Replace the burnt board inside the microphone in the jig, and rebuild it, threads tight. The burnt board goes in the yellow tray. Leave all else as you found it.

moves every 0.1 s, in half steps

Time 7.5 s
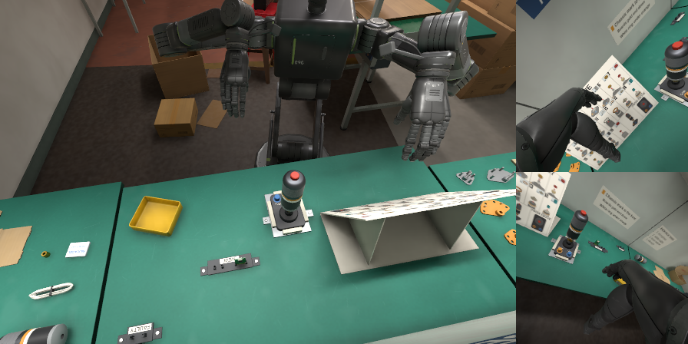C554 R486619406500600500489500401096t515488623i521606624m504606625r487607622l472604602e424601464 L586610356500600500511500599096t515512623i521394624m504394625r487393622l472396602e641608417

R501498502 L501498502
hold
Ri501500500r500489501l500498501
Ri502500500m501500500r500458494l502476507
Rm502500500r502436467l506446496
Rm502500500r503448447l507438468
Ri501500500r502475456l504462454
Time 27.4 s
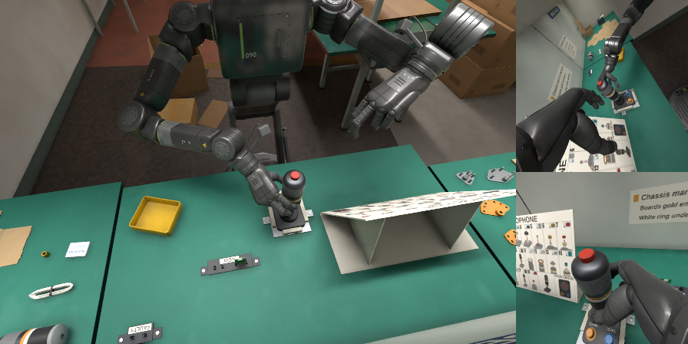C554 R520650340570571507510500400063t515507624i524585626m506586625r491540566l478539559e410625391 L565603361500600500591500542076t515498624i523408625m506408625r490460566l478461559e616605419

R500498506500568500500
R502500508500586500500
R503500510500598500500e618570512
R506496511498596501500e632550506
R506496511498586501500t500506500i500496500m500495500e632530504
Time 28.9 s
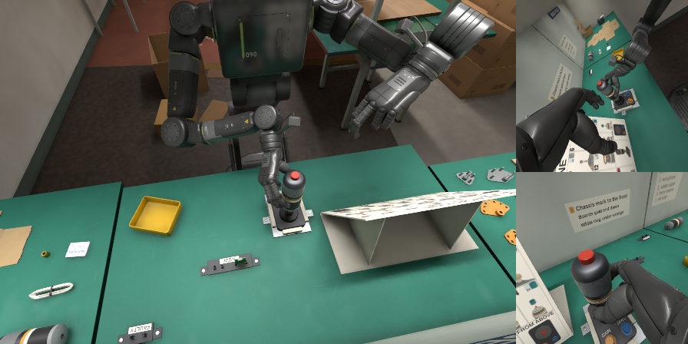C554 R520650340560571463448500415049t516515624i524579625m506579625r491540563l479539556e435642396 L565603361500600500591500542076t515498624i523408625m506408625r490460566l478461559e616605419

R493500490502402499500l500500498e369440490
R495500491502404499500i498485498r499500497l501501498e387424482
R496498493500418500500m499486497r499500497l501501498e422424479
R498498494500432500500e450430476
R499500496500438500500t501529493r500501497l500500498
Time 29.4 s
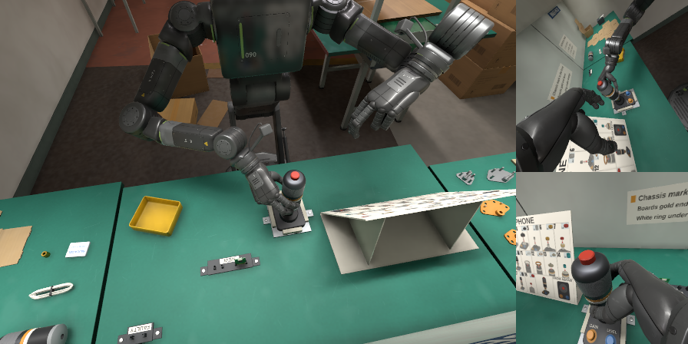C554 R520650339569571512517500402049t515515624i524579625m506579625r490540559l479540553e411625391 L565604360500600500591500542076t515498624i523408625m506408625r490460566l478461559e616605419

R499500496502442499500
R498500494502446499500m500485496l500501498
R500500494500448500500
R500498494500448500500r500501499l500501499
R502498493500440500500e568526482
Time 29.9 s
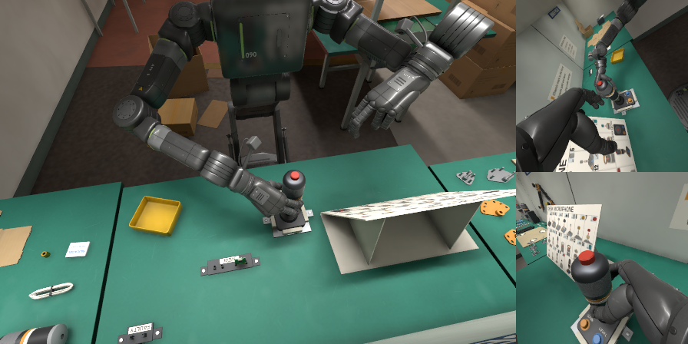C554 R520650339556571543561501420049t516515624i524579625m506579625r490541557l478541551e414616384 L565603361500600500591500542076t515498624i523408625m506408625r490460566l478461559e616605419

R504500492500428500500
R504498494501424497500m500485497r499502499l500501500
R505498496499432498500
R504498499500446500500t500515498i499492499m500493499r500501500
R503496501500464500500t499500500i500500501m500500499r501499500l500499500
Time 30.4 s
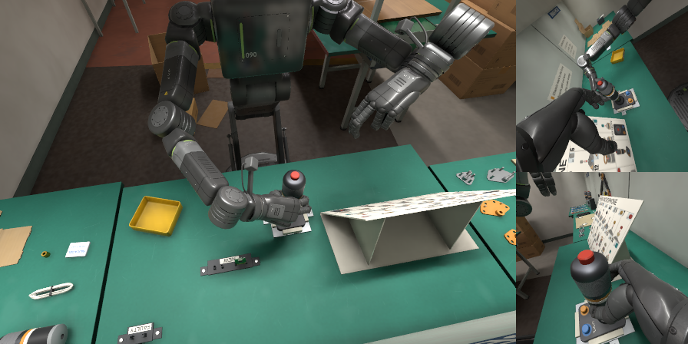C554 R520650338525571566594500465049t516514624i524579625m506579625r490543556l478542551e440615377 L565603360500600500591500542076t515498624i523408625m506408625r490460566l478461559e616605419

Rt500499500i500501500m500501500
R497498503500502500500t500499500i500502500m500502500r500499500
R495498504501522502500t500499500i500502499m500502500
R491498505501540502500t500498500i500503500m500503500
R489498506500558500500t500493500i500506500m500506500r500499502l500500502
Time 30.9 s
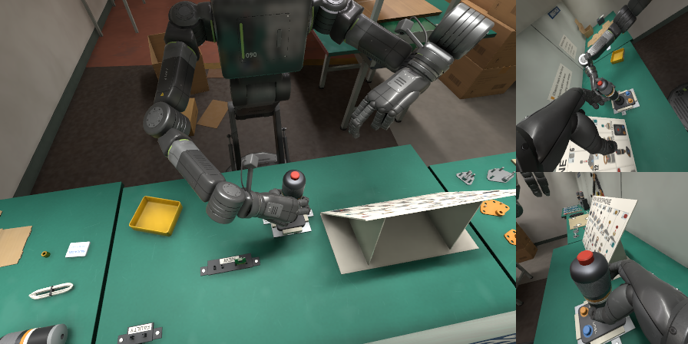C554 R520650338534571562587501451056t516511625i524582626m506583625r490542556l478541551e435616378 L565603361500600500591500542076t515498624i523408625m506408625r490460566l478461559e616605419

R490500507498572501500t499495500i500504500m500504500r500499506l501499503e382518538
R491498511500574500500t499497500m500502500r500499505l501498506e393500534
R495496512499566498500t499500500
R497496509501558497500r500500502l500500503
R499496509501552497500t500501500r500500502l500500502
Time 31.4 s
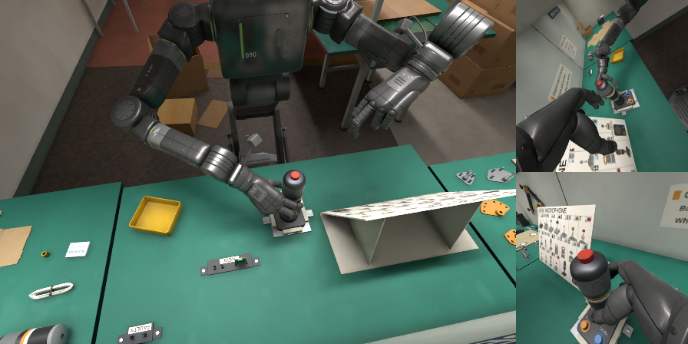C554 R519650339563571532545500411063t515507625i524586625m506586625r490540562l478539557e412617386 L565603361500600500591500542076t515498624i523408625m506408625r490460566l478461559e616605419

R499498509500552500500
R499498511500554500500r500500502l500500502
R501496508499558498500r500500502
R500498506499558498500
R500498506500568500500r500500502
